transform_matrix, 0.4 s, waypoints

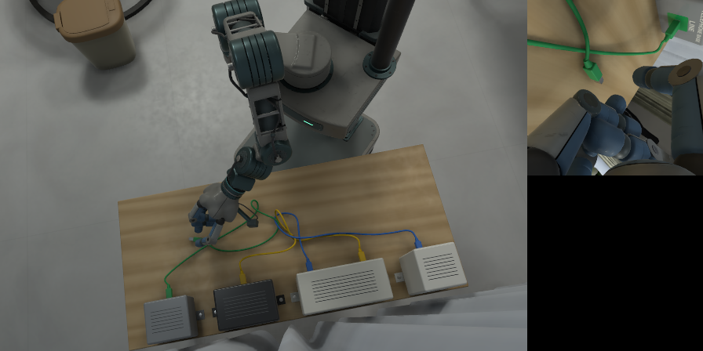R 579 18 65, 74 -22 -64, 40 -62 67, 0, tips 0 22 127, 39 0 157, 0 -18 95, 3 0 148. Base. Camera 632 345 1211, -23 -23 -95, -59 81 -5
matrix: 0.542 0.397 0.741 0.579 0.752 -0.623 -0.217 0.018 0.376 0.674 -0.636 0.065; gripper: 0.000; thumb: 0.000 0.022 0.127; index: 0.039 0.000 0.157; middle: 0.000 -0.018 0.095; ring: 0.003 0.000 0.148
base: 0.000 0.000 0.000

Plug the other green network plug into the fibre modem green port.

matrix: 0.580 0.361 0.731 0.573 0.703 -0.675 -0.224 0.017 0.412 0.644 -0.645 0.053; thumb: 0.000 0.029 0.120; index: 0.038 0.000 0.157; middle: 0.000 -0.023 0.095; ring: 0.004 0.000 0.146
